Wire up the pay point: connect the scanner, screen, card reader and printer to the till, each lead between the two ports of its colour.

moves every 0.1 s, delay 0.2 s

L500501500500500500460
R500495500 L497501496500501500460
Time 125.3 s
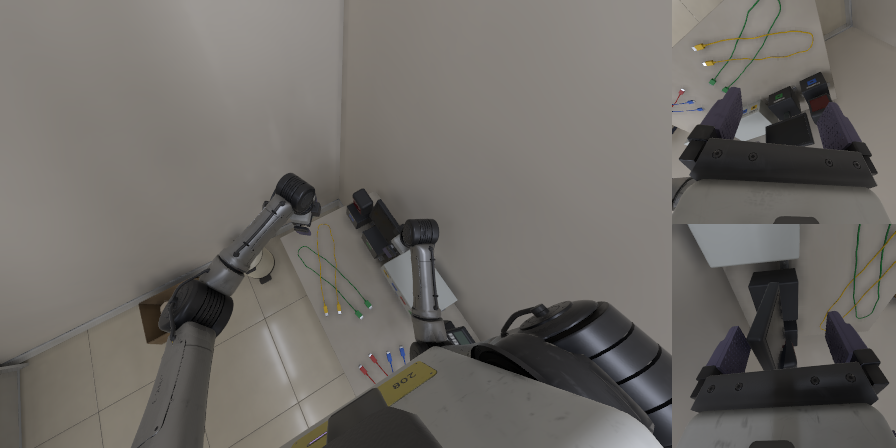C569 R552694302493599509418500443094e558661217 L475670317506600504517495598094e427625247

R501487500 L492503489501503501460
R501476498500499500500 L484507478502506503500
R500467495500497499500 L477510468502508503500
R498474484499493497500e508499494 L472512461502510504460
R494491469498487494460 L469513457503511504463
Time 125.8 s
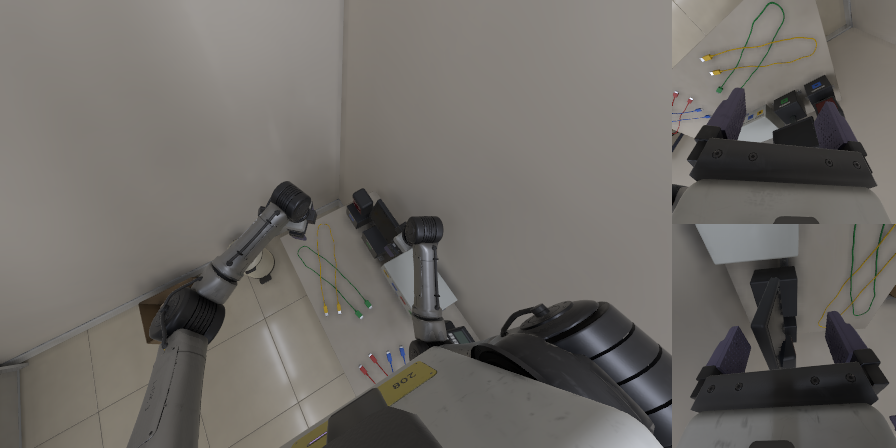C569 R552687302493599509418500442094e558661218 L471672311504600506523493597082e423627243

R492505459498483493460 L468514455503512504500e461502461
R490511457498482493460 L468514454503512505500e462499460
R490512459498482493500 L468513456503512505500e465497459
R491511459498482493500 L468513456503512504500e468496457
R491511458498482493460 L468513456503512505500e469493456
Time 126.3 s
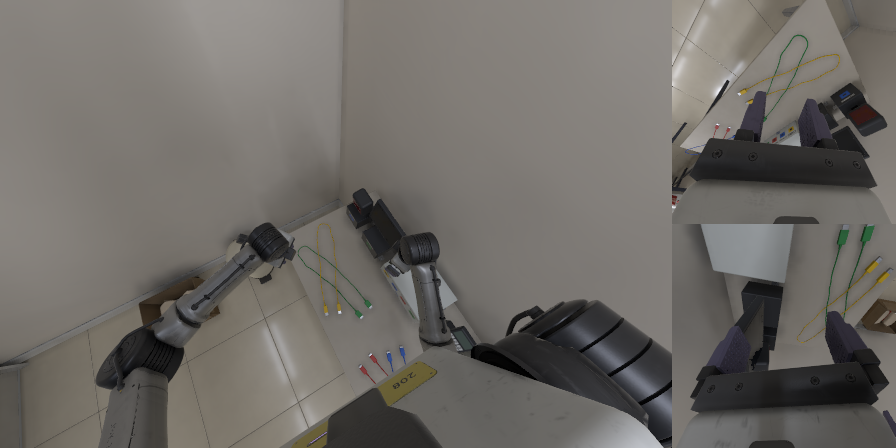C569 R549684286501600506434505425094e564659206 L456678291498599511541491591042e403630224

R491511459498483493461 L468513456503512505500e472491455
R491512459498483493500 L468514456503512505500e474488454
R491512459498482493500 L468514455503512504500e476485453
R491511459498482493500 L468513456503512504500
R491511459498482493500 L468513456503511505500
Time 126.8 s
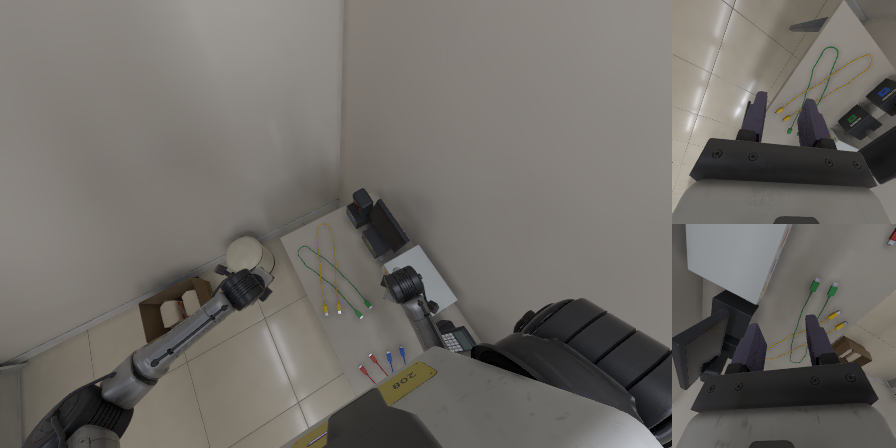C569 R544691263514599505465510407046e574651189 L438686265492598519562490578040e388626200

R490511459498482494500e517485484 L468513456503511505500
R491511459497482493500e517487487 L468513455503512505500
R491511460498483493500e514488489 L468513455503512505500
R490511460498483493500e511489490 L468513456503512504500
R490511460498482493500e509491492 L469514456503512504500
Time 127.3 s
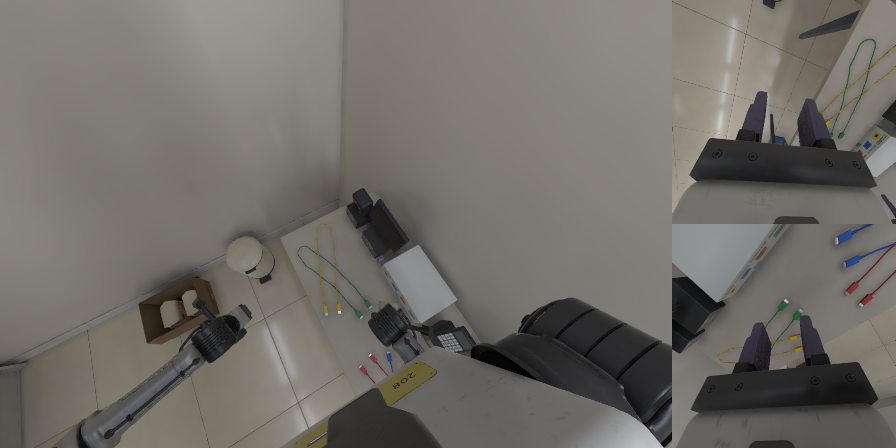C569 R540696243523597507495509401038e583642179 L422692244489596525577492564040e378616175

R490511460498482493500e507492493 L468513456503512505500
R491511460498483493500e504493494 L469513456504512505500
R491510462498484494500e502495494 L468513456504512504500
R492509468498486495500e500497496 L470512458503511504500
R494507477499490496500 L473511461502510504500
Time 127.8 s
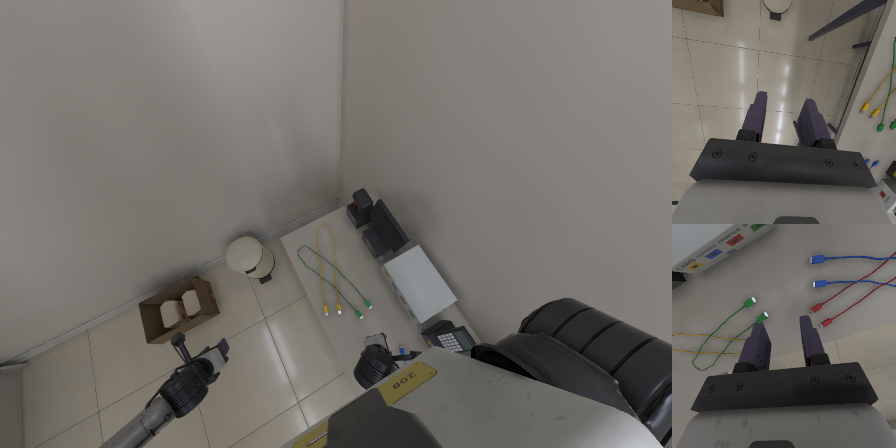C569 R535702222533593514528504404038e587638175 L406699221488593534589495545040e375602155

R497504487499494498500 L479509469502508503500
L484507478502506502500
R500500499 L491504488501503502500
R500500501500500500500 L496501495
L499500499500500500500
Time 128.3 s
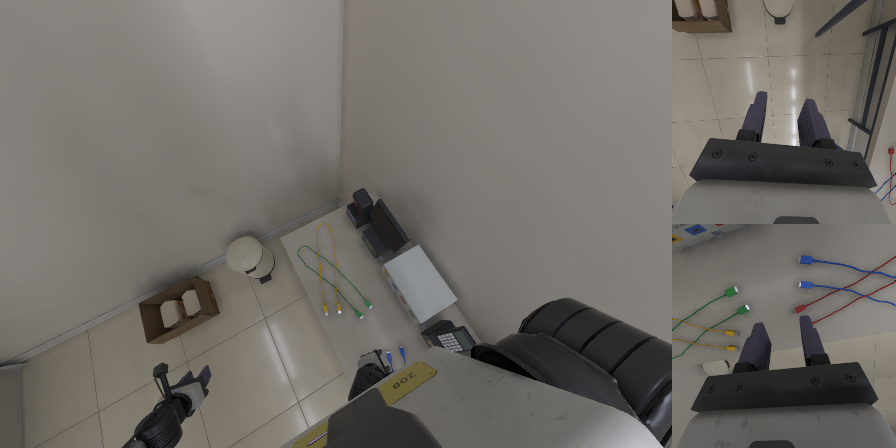C569 R532705211536592517543500410038e587636173 L393704202489591540596499528040e376594145

hold
hold
hold
B500500498
B500500493
B500500485
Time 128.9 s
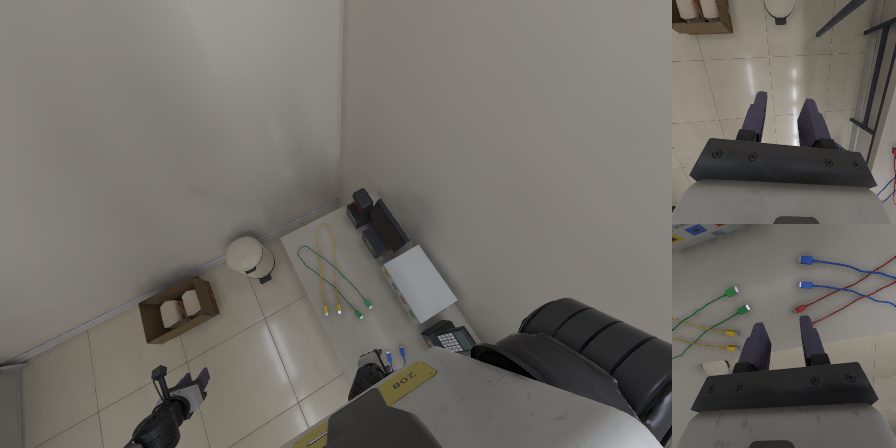C569 R532705211536592517543500410038e587637174 L392704201489591540596500528040e376593144

B500500477
B500500469
B500500462
B500500455
B500500448
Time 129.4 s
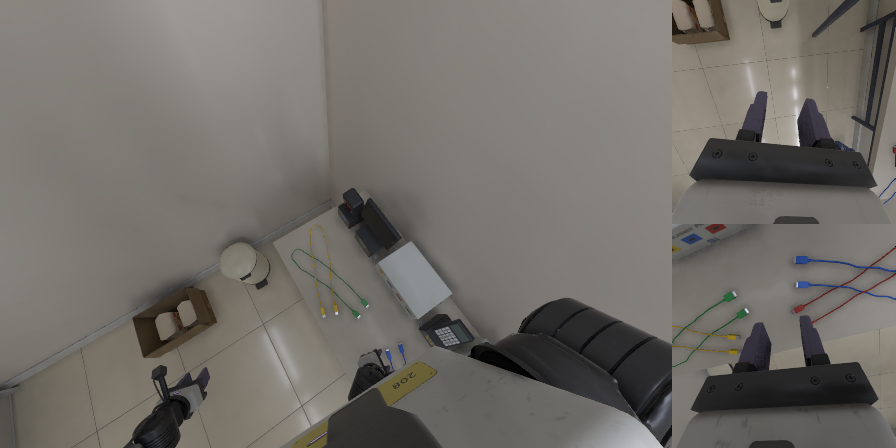C569 R532705211536592517543500410038e587637175 L392704201489591540596500528040e376593143

B500500442
B500500437
B500500432
B500500427
B500500423
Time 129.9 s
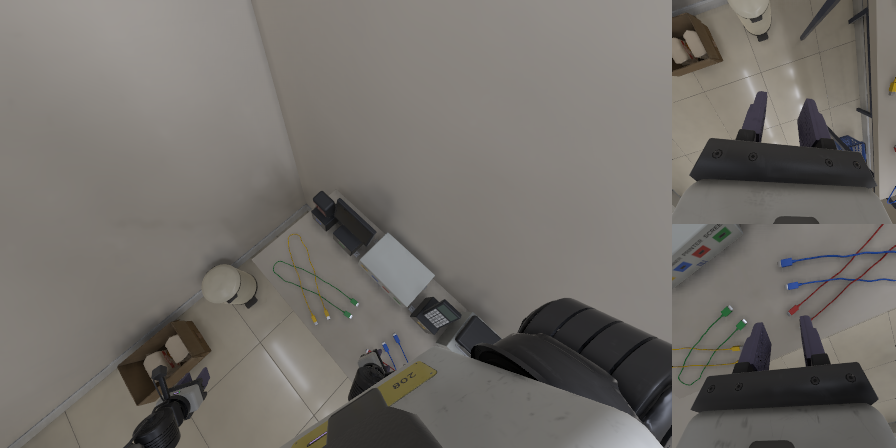C569 R532705211536592517543500410038e588637175 L392704201489591540596500528040e377593141

B500500420
B500500417
B500500415
B500500414
B500500413
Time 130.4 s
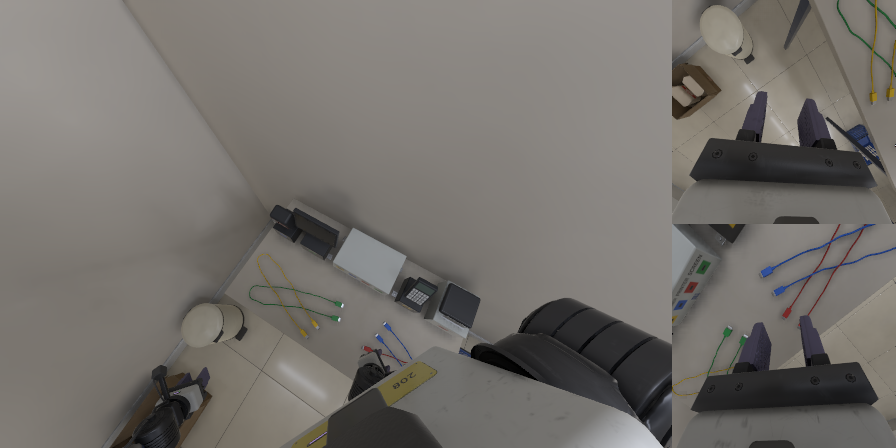C569 R532705211536592517543500410038e587637174 L392704201489591540596500528040e376593145

B500500413
B500500414
B500500415
B500500418
B500500421
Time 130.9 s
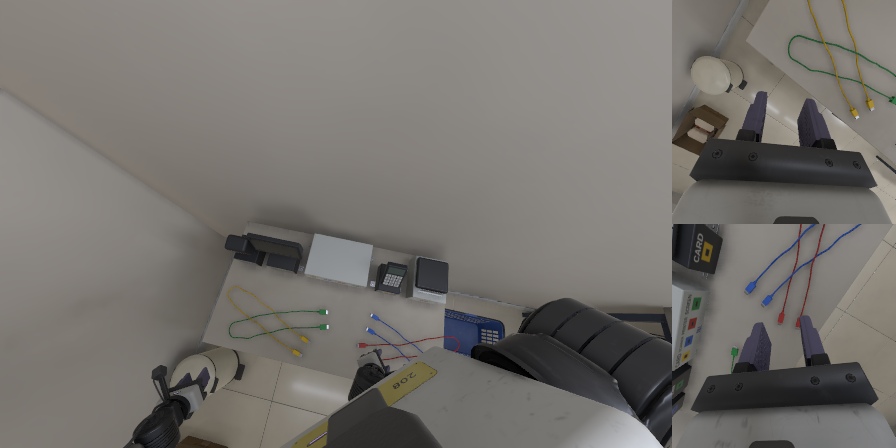C569 R532705211536592517543500410038e588637176 L392704201489591540596500528040e377593140

B500500425
B500500429
B500500433
B500500438
B500500445
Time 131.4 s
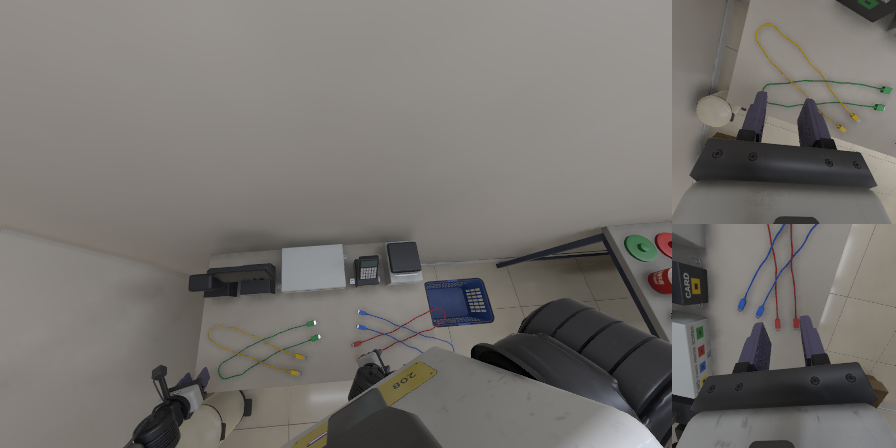C569 R532705211536592517543500410038e587637174 L392704201489591540596500528040e376593145

B500500451
B500500458
B500500465
B500500473
B500500480
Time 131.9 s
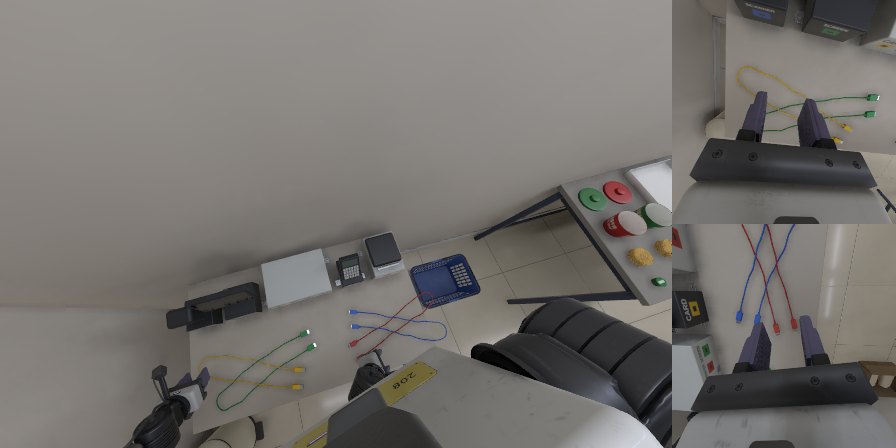C569 R532705211536592517543500410038e587637174 L392704201489591540596500528040e376593143

B500500488
hold
hold
hold
R500502500 L500502500
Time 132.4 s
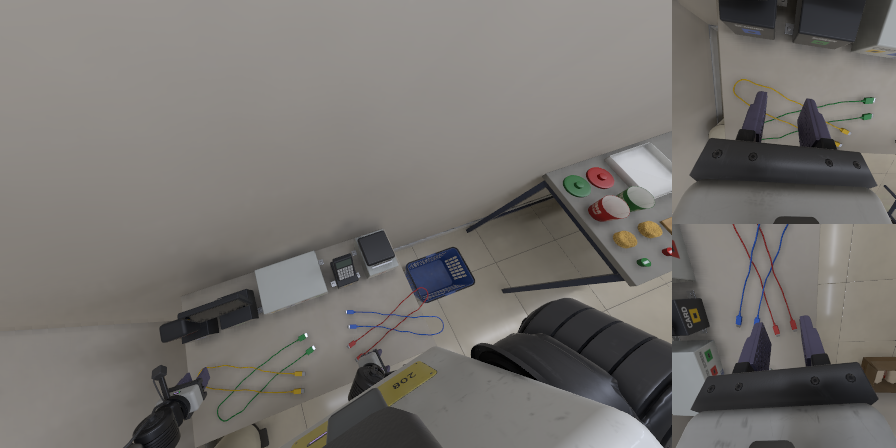C569 R532705211536592517543500410038e587637173 L392704201489591540596500528040e376593145

R500509500e500509500 L500509500e500509500
R500517500e500518500 L500517500e500517500
R500523500e500523500 L501524500e500523500
R500527500e499523501 L500527500e501526501
R500526500e499522501 L500525500e501525501
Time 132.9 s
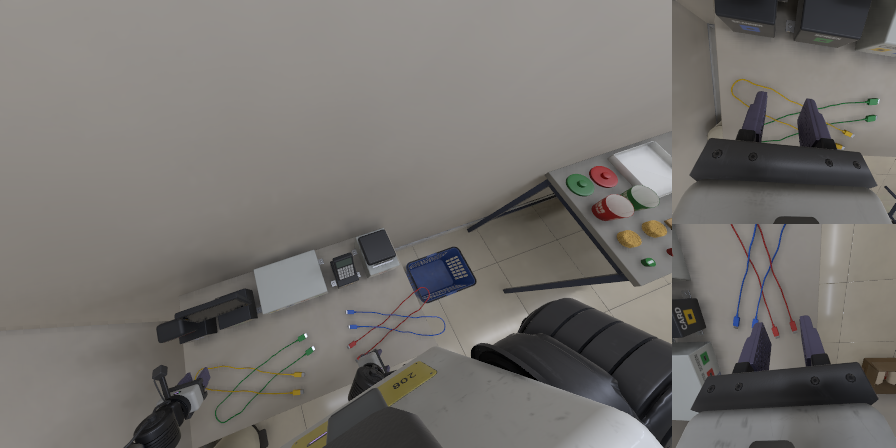C569 R532705211536592517543500410038e587636174 L392705201489591540596500528040e376593145

R500521500e500521500 L500521500e500521500
R500520500e500521500 L500520500e500520500
R500521500e500521500 L500521500e500521500
R500520500e500521500 L501520500e500520500
R500516500e501520499 L500516500e499517499
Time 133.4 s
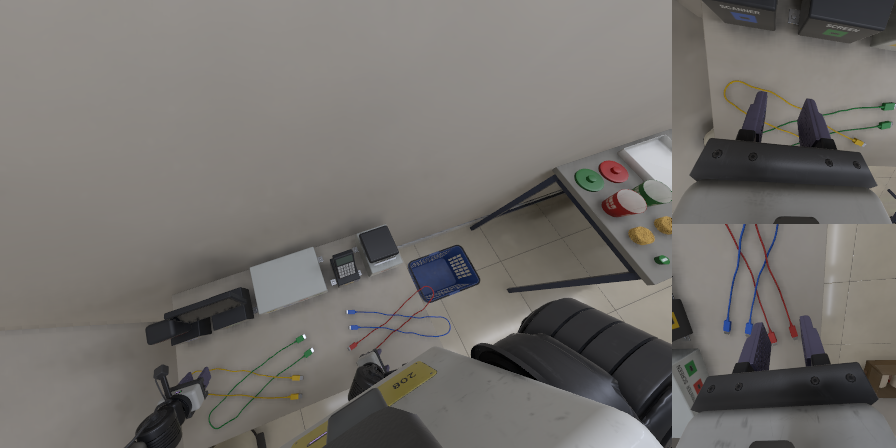C569 R532706211536592517543500410038e587636174 L392706201489591540596500528040e376594145

R500510500e501514498 L500510500e499511498
Re501506499
hold
R500500500 L499500500
hold
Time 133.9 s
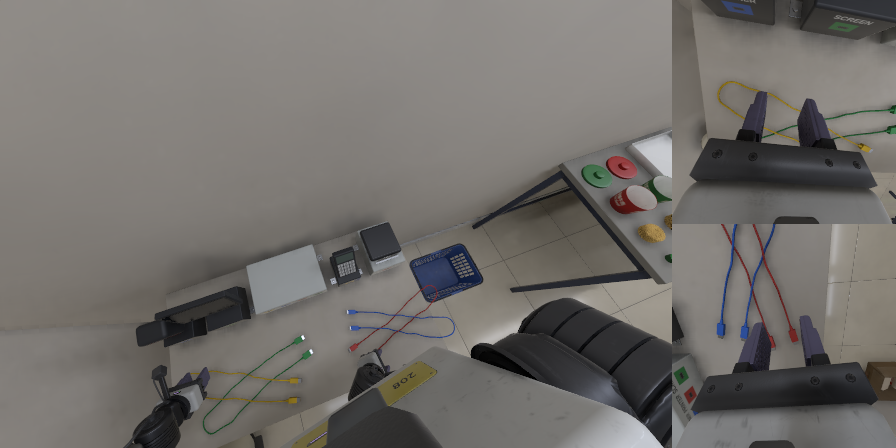C569 R532704211536592517543500410038e587637173 L392704201489591540596500528040e376593144

hold
R500501500500497500500
R500501501500493500500
R500502501500489500500
R499503501500485500500
R499503501500481500500
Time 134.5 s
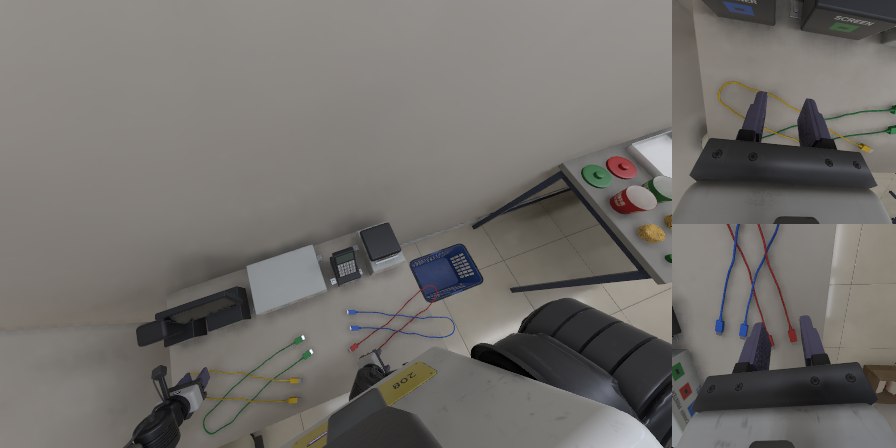C569 R532705212535592520549500413038e588637174 L392704201489591540596500528040e376593145

R499503501500480500500
R499504501500480500500e515506515
R499504502500481500500e514506517
R499503502500481500500e514505516
R499503501500480500500
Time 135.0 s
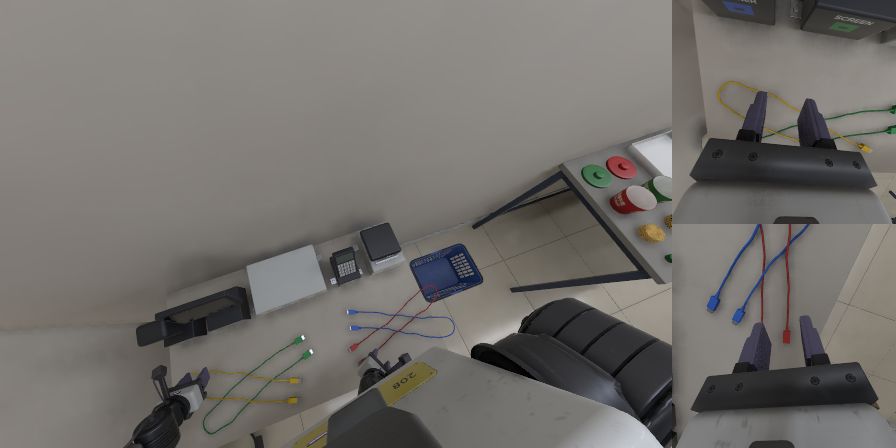C569 R531706212527592529573500432038e594639180 L392704201489591540596500528040e376593145

R498504500500480500500
R498504501500480500500
R498503501500481500500
R499503501500481500500
R499503500500480500500e513504519
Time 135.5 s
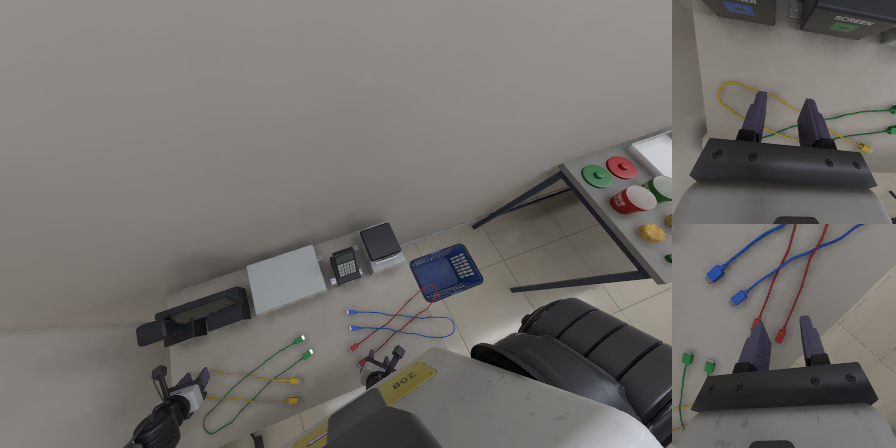C569 R531708213514592537594500465038e601641188 L392704201489591540596500528040e376593145

R498503500500480500500
R498503501500480500500
R498503500499480500500
R499504500499481500500
R498504500500481500500
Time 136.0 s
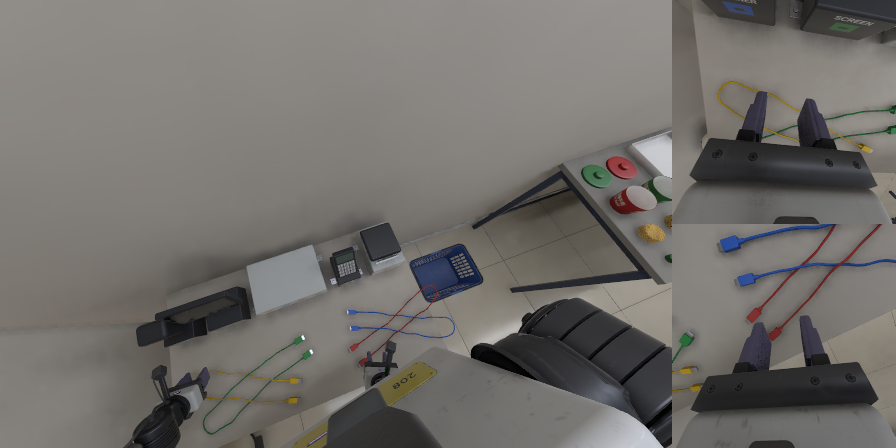C569 R530710213501592540600500497038e607643197 L392704201489591540596500528040e376593144

R498503500500480501500e509504522
R498503500500480501500
R499503500500480500500
R499504499500481500500
R499504499500481500500
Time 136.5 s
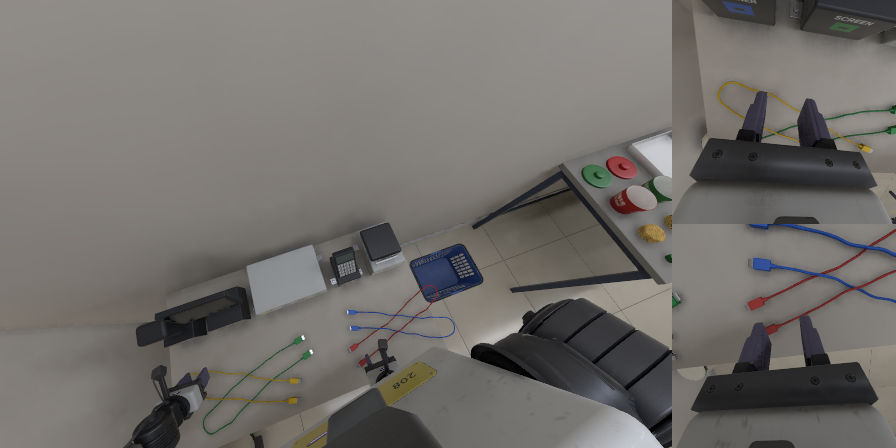C569 R529711213485592537593500536038e612645207 L392704201489591541596500528040e376593144

R499503500500480500500
R499503499500480500500e504502524
R498503499500481500500
R498504499500480500500
R499503499500480500500
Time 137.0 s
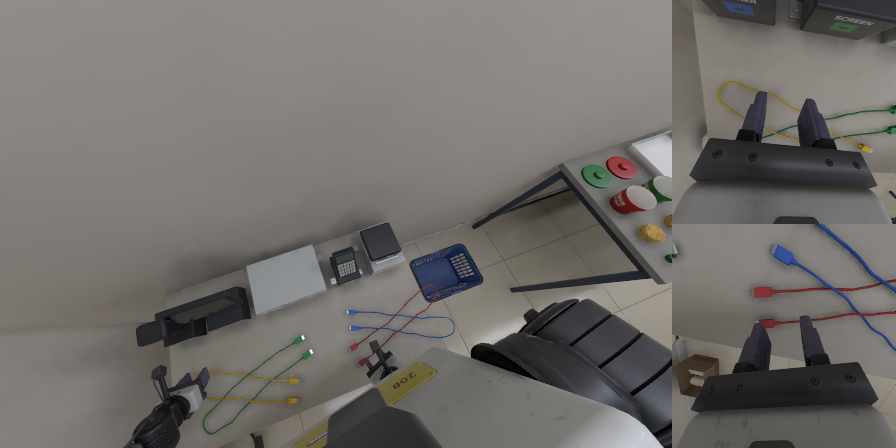C569 R528713212473592530575500566038e615646218 L392704201489591540596500528040e376593144

R500503499500480500500
R499503499499480500500
R499503499499481500500
R499503499500481500500e498502524
R499503498500480500500
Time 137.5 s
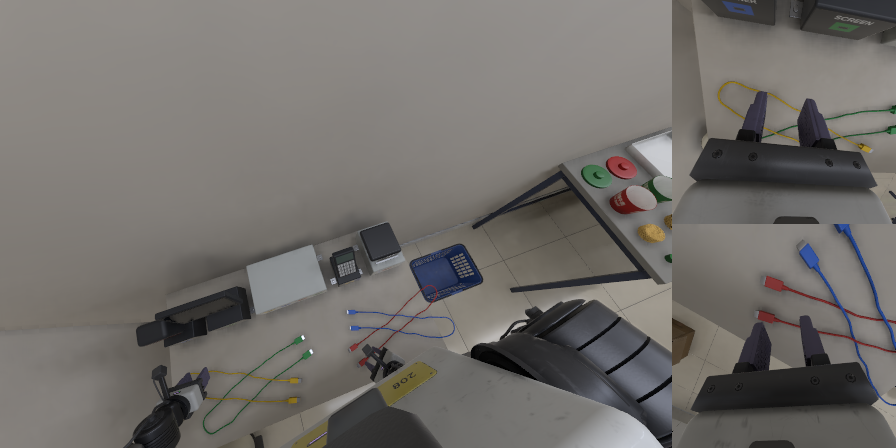C569 R528715212465592518546500589038e616646229 L392704201489591540596500528040e376593145

R499503499500480500500
R500503499500480500500
R500504498500480500500
R499504499500480500500
R500503499500481500500
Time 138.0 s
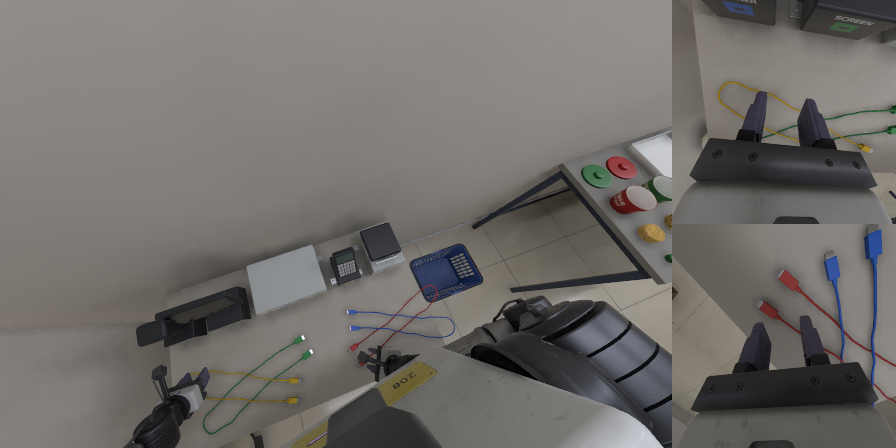C569 R527716211461592506516500599038e615647241 L392704201489591540596500528040e376593145

R500503499500481500500
R500503498500480500500e489502526
R500503499500480500500
R500503499500480500500
R501503498499481500500
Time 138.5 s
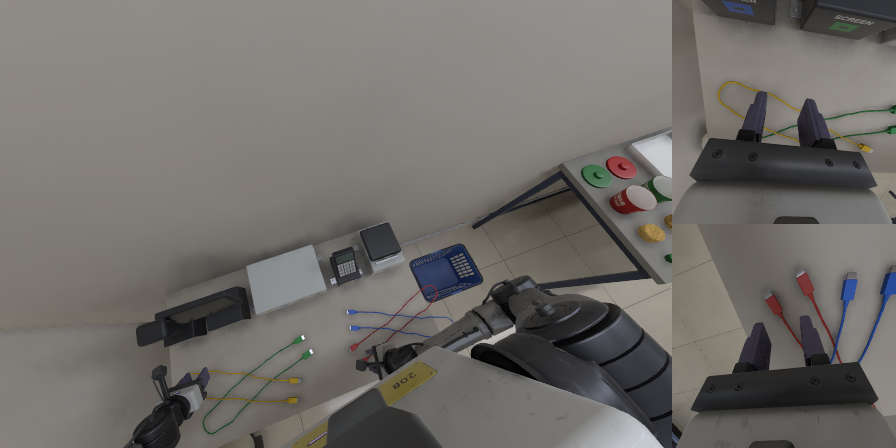C569 R527718210461592492480500598038e611648253 L392704201489591540596500528040e376593145

R500503498499481500500
R501503500500484499500
R500502500500488500500
R500501499500492500500
hold
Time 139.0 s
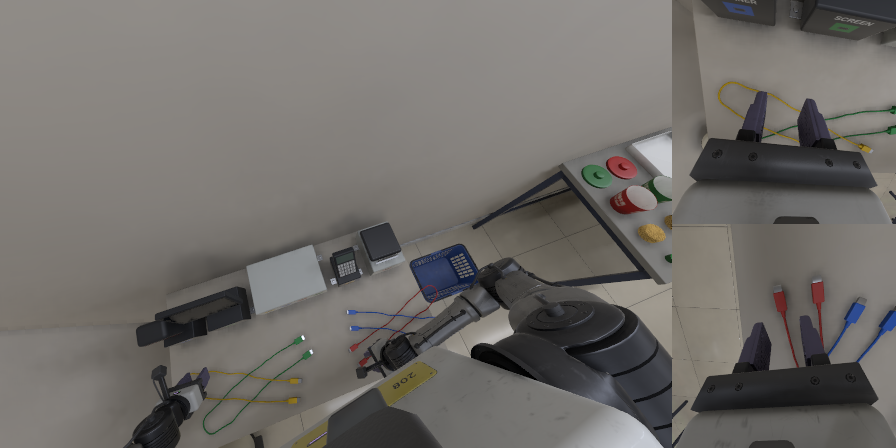C569 R528720210466592479447500585038e605648264 L392704201489591541596500528040e376593144

hold
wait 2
R500501499
R496507496
R491514493500501500500
R487522491
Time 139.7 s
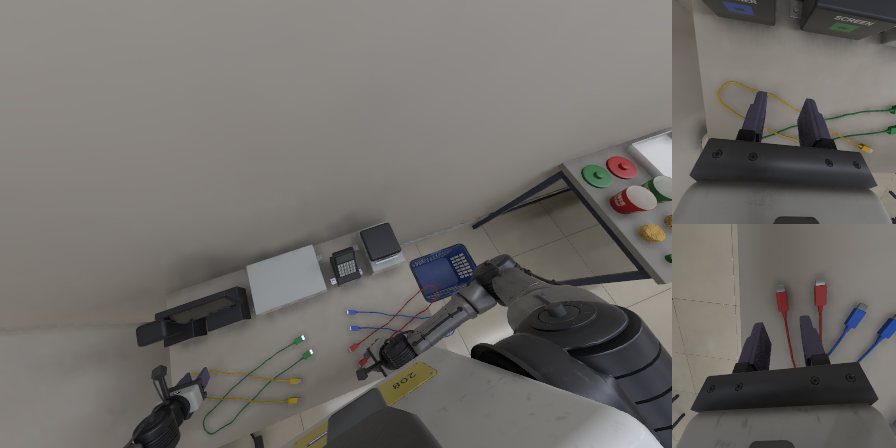C569 R528720209467592477443500582038e604648266 L392704201489591540596500528040e376593144

R488526491500501500500
R493523495
R498517498
R501509501
hold
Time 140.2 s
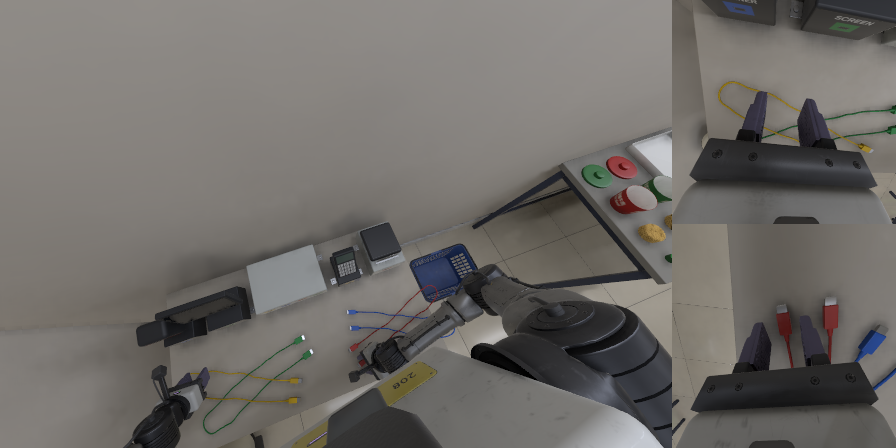C569 R523730206467592478444500583038e597653260 L392704201488591540596500528040e376593145

hold
R500502500500500500462
hold
hold
hold
hold
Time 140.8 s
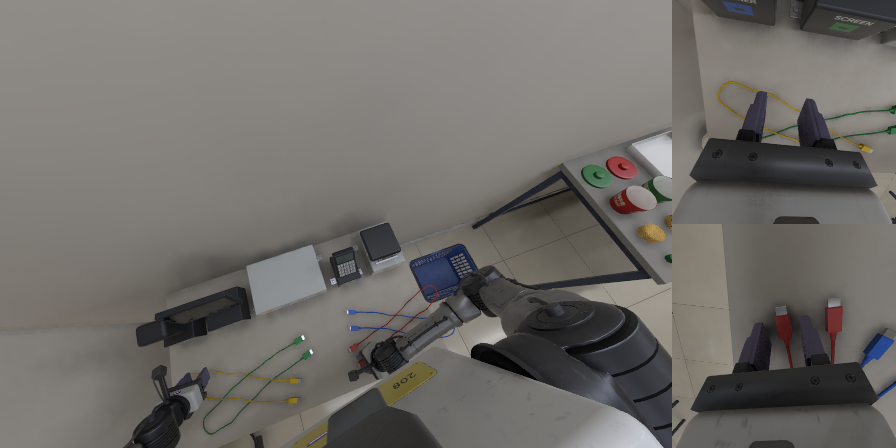C569 R523732206467592477444500583038e596653260 L392704201489591540596500528040e376593144

hold
hold
R500502500
R500502500
hold
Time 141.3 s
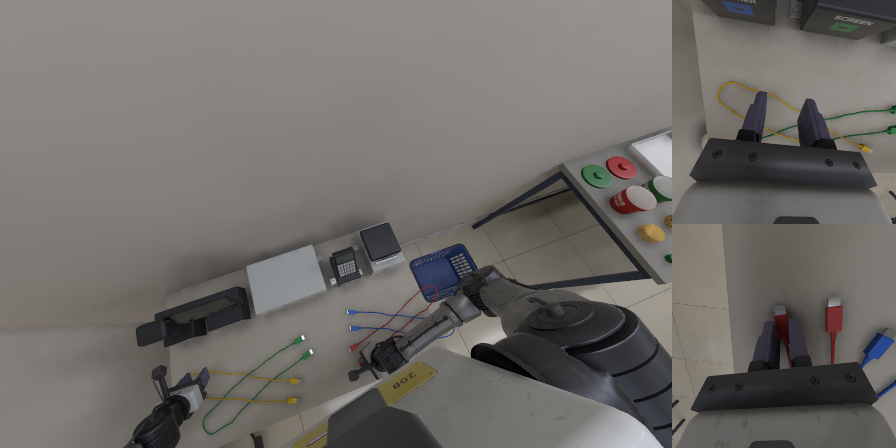C569 R523732206467592477444500583015e596653260 L392704201489591540596500528040e376593144

hold
R500493500
R500483500500501500500e504496506
R501468502500502500500
R502460506500504500500
R505461513500510500500
R508469520500516500500
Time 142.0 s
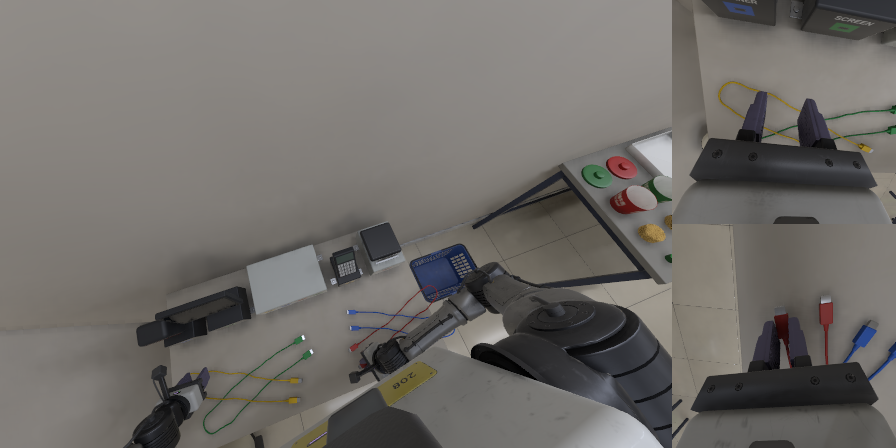C569 R523723206467592478445500584015e598652262 L392704201489591541596500528040e376593144

R510480524500519500500
R511489525500520500500
R510495525500521500500
R510497525500521500500
R510499525500520500500
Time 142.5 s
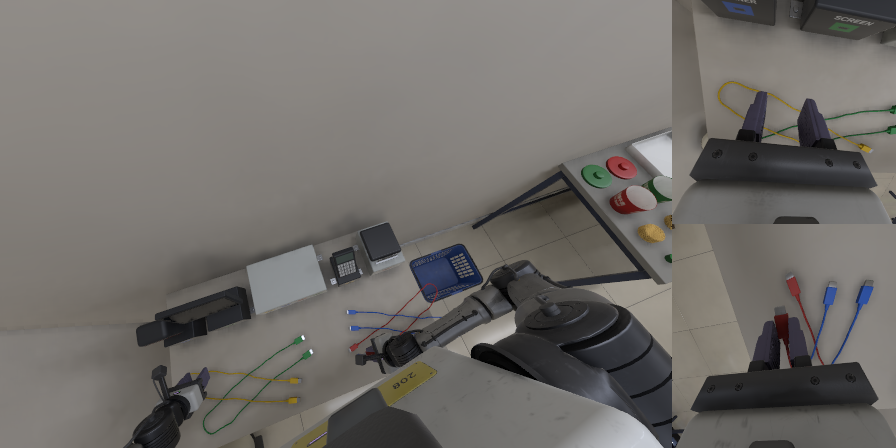C569 R527711217462592489473500596015e611645262 L392704201489591541596500528040e376593144

R511499525501520500500e515490498
R511499525501520500500e514490498
R510498525500520500500
R511499525500520500500
R511499525500520500500
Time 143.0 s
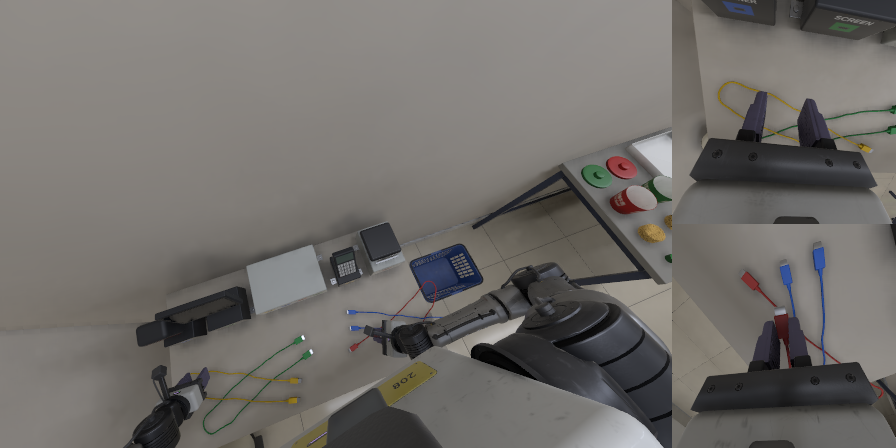C569 R533710230460592504509500600015e620639259 L392704201489591540596500528040e376593144

R511499525500520500500
R511499525501520500500
R511499525501520500500
R512498525500519500500
R511498525500519500500
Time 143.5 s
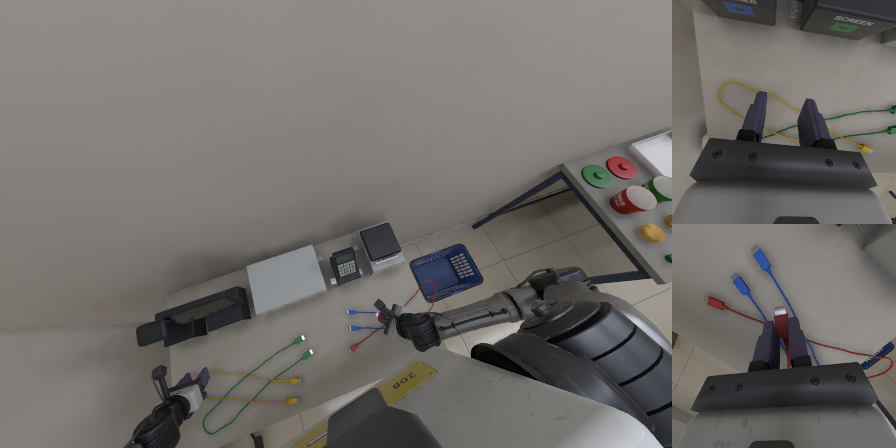C569 R539710244464592518545500590015e626635257 L392704201489591541596500528040e376593144

R511499524500520500500
R511499524501520500500
R512499524501520500500e504496501
R512499524500520500500
R512499525500520500500
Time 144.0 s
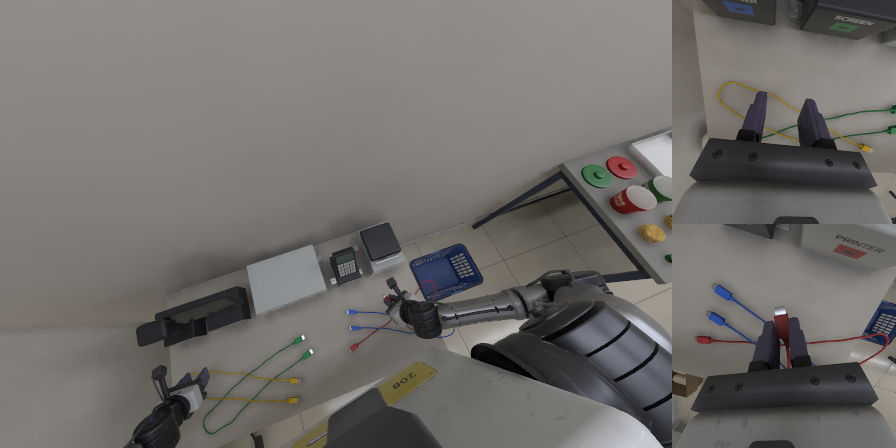C569 R545709256473592529573500568015e630632255 L392704201489591540596500528040e376593145

R512498524500519500500
R511498522500518500500
R509499518500515500500
R506500512500511500500
R503500506
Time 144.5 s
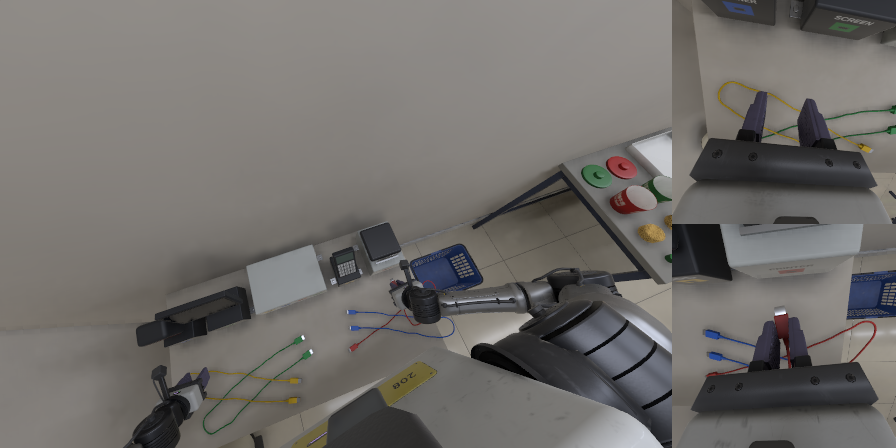C569 R551708269484592537592500539015e631630255 L392704201489591541596500528040e376593144

hold
hold
R500500500500500500500
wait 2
R500501500
R499506501
R499512502
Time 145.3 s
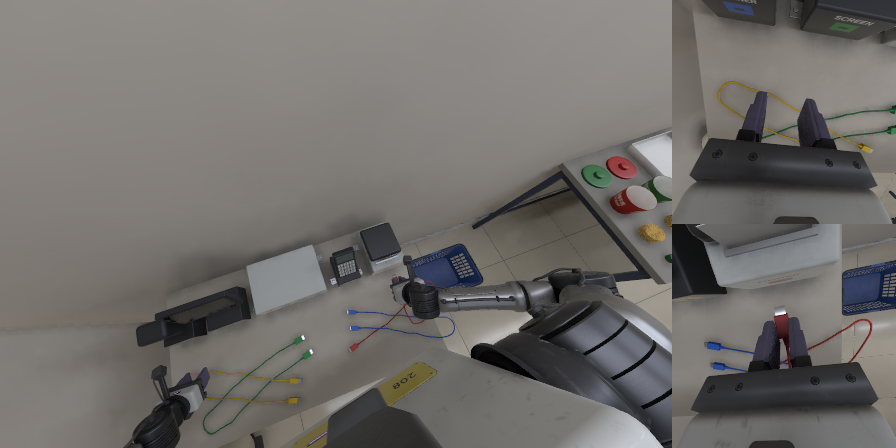C569 R552708271487592538595500533015e631630255 L392704201489591540596500528040e376593144

R499520503500501500500
R499525504
R498525506
R497522508500500499500
R497514510
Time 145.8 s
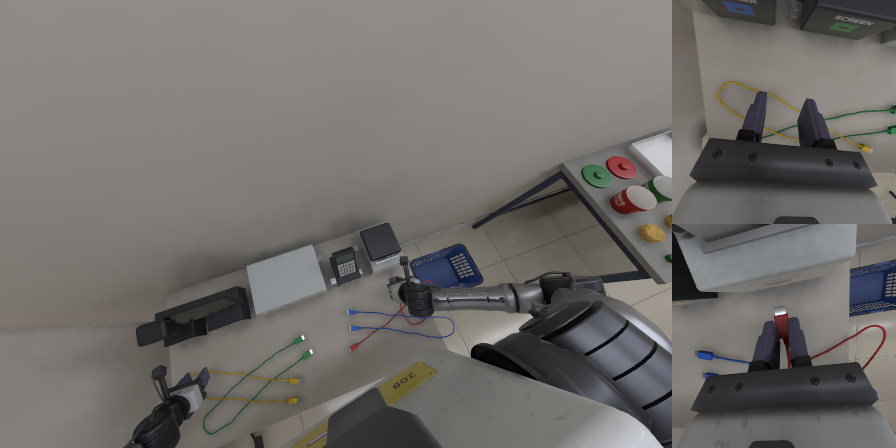C569 R551717273487592538595500532015e629634253 L392704201489591540596500528040e376593145

R497507510e494503507
R498502507
hold
hold
hold
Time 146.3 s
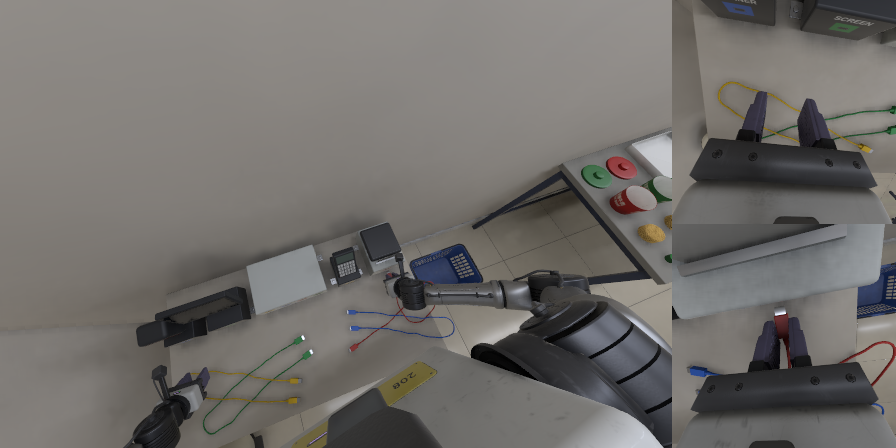C569 R550723277488592538595499532015e625637255 L392705201489591541596500528040e376593144

hold
R499499504
R497498508
R496498512501500501500
R496499513502500501500
R495499515
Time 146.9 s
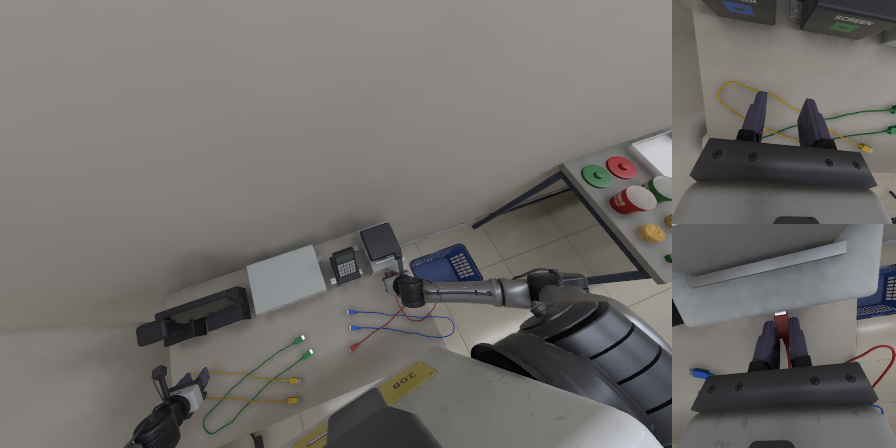C569 R549722279488592538595499532015e624637256 L392704201489591540596500528040e376593145

R494499518503500501500
R494499516
hold
hold
R497499510502501501500
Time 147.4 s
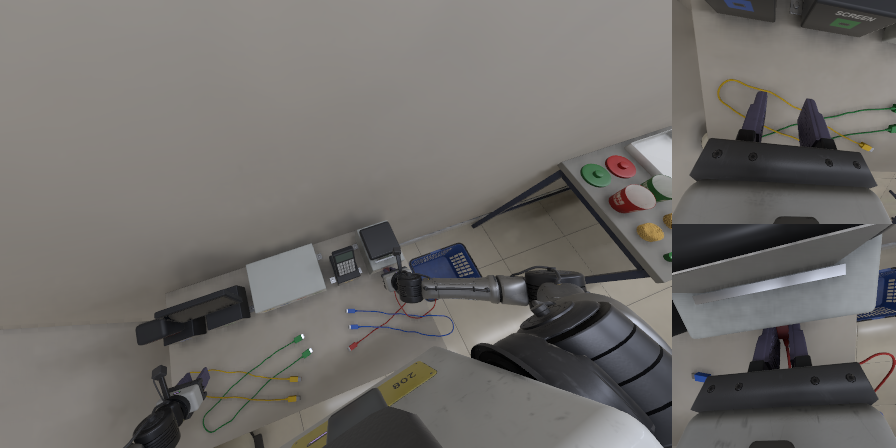C569 R548722281487591538595500532015e623637257 L392705201489591540596500528040e376593145

R498499505501501500500
R499499501
R500499498500500500500
R501500498
hold
hold
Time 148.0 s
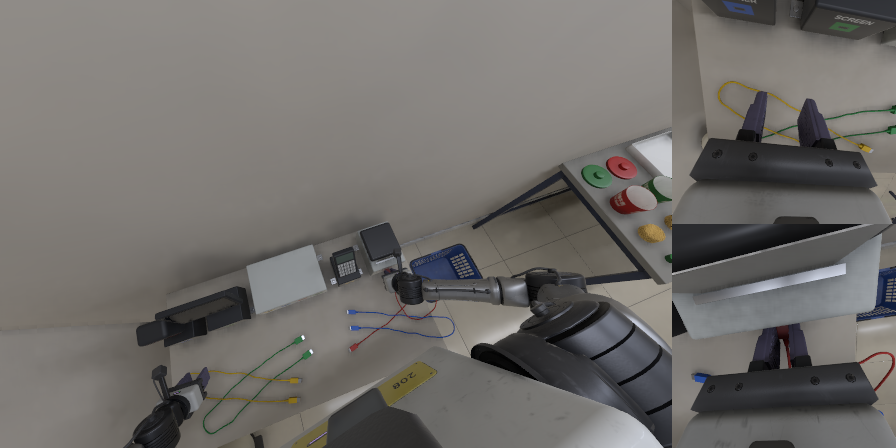C569 R549722281488591538595499532015e624637256 L392704201489591540596500528040e376593145

R500499499499500500521
R500499500
hold
R500500500
hold
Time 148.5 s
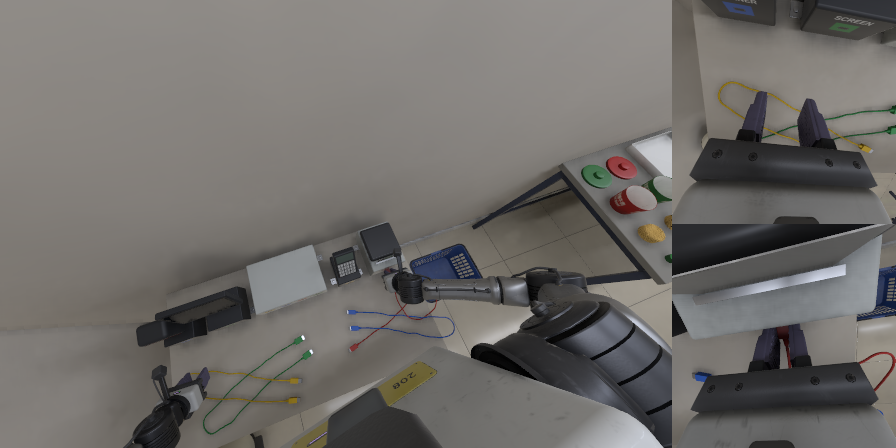C569 R549722281487592538595500532015e624637257 L392704201489591540596500528040e376593144

R500500500
hold
hold
R501492497
R502483492
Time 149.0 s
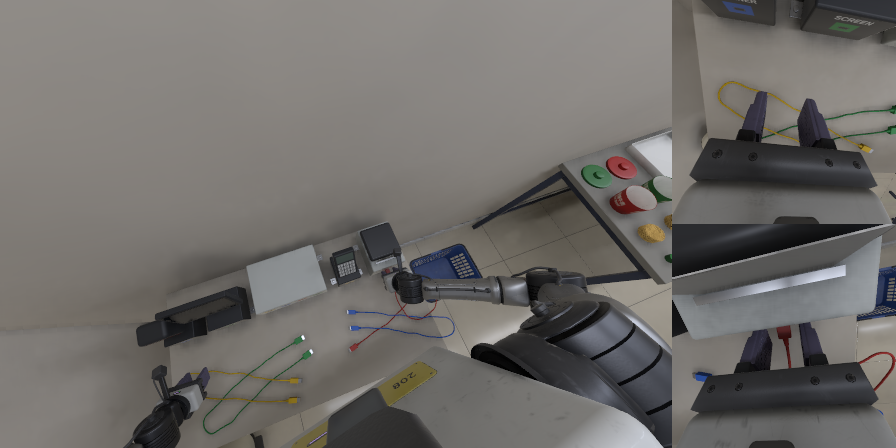C569 R549722281487592538595500532036e624637257 L392704201489591540596500528040e376593145

R502475486500497500500e512488503
R500472480501493500503e513486504
R496478478501487500500e509490503
R491489476500483500500
R488498478500481500500
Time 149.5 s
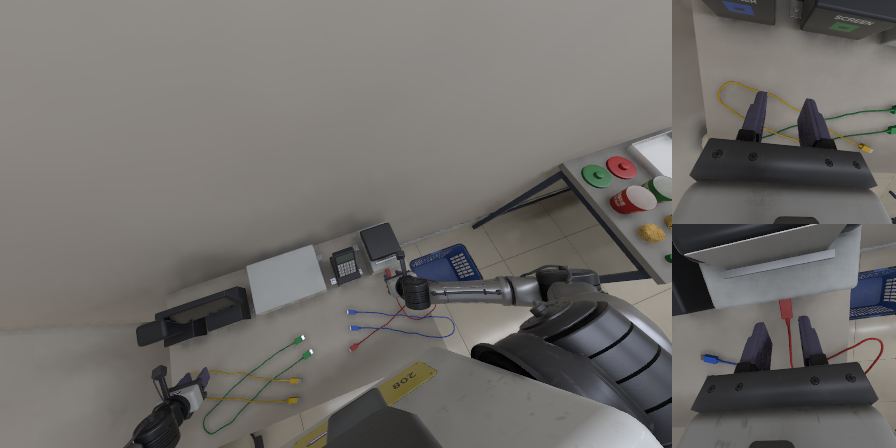C569 R549713275486592538593500536036e628633257 L392704201489591540596500528040e376593144

R487502479500480501500
R487504480500480501500
R488504480500481501500
R488504480500481501500
R488504480500481500500
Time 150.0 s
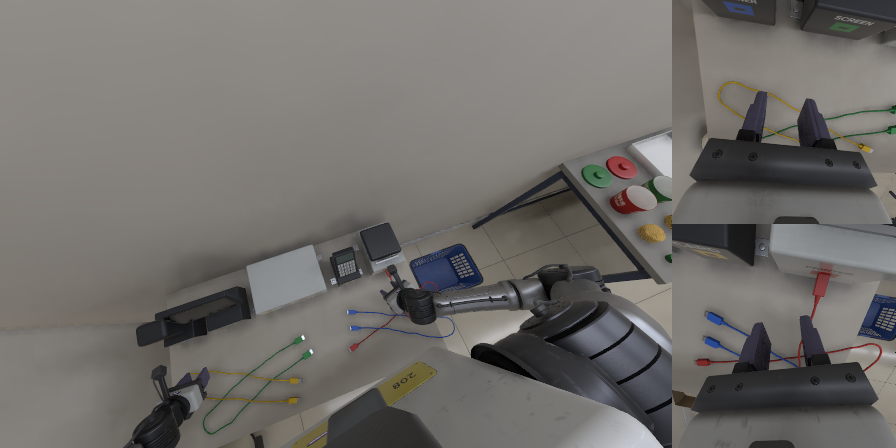C569 R544710265475591532578500562039e628632258 L392704201489591540596500528040e376593144

R488505480500480500500
R488505480500480501500
R488504480500481501500e491504509
R488504479500481500500
R488504480500481500500
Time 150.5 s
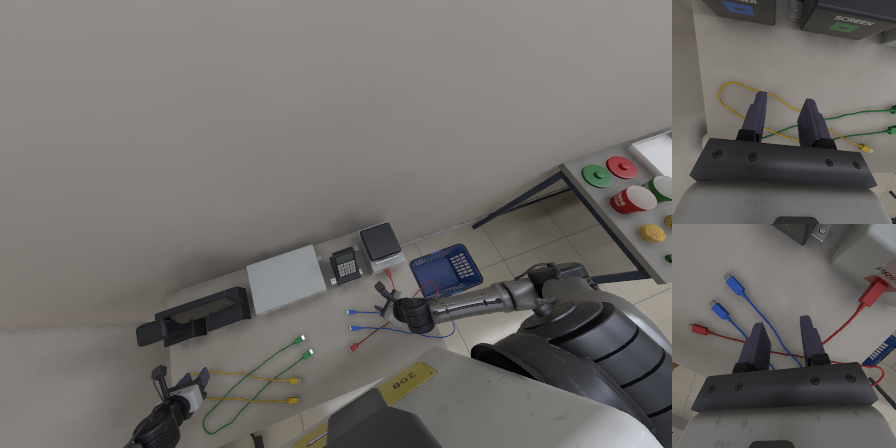C569 R537713253463591520549500587039e625635260 L392704201489591540596500528040e376593144

R489504480500481500500
R489504480500480501500
R488504479500480501500
R489504479500481500500
R489504480500481500500
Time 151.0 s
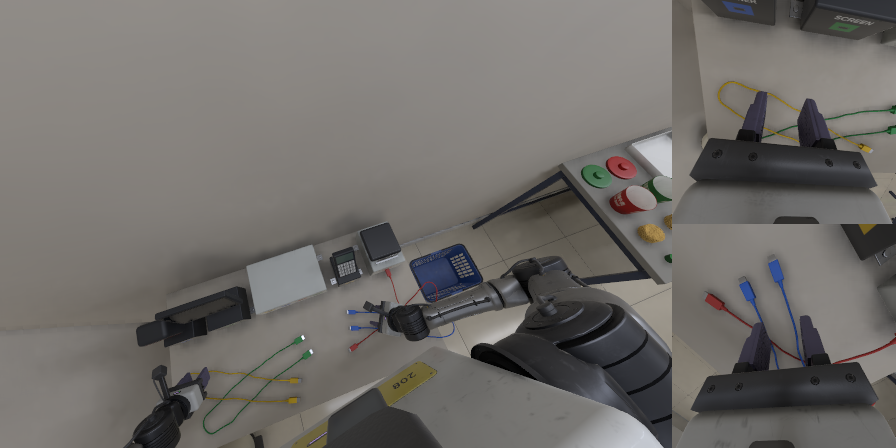C569 R531715243458591506515500599039e620638264 L392705201489591540596500528040e376594145

R489504480500481500500
R489504480499481501500
R489504479499481501500
R490505480500480500500
R490504480500481500500e476508513
